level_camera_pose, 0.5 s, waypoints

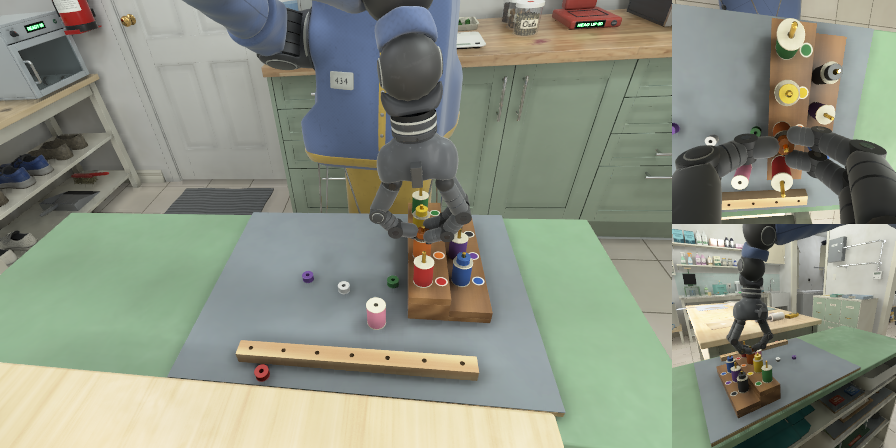R 103 403 481, 10 99 -1, 98 -10 -15, 7, tips 0 -17 158, 15 13 160, -15 12 160. Camera 509, -5 61 79, 100 9 0
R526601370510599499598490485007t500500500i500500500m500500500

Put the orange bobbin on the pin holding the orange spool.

R526601370510599499598490485011t500497500i500503500m500503500
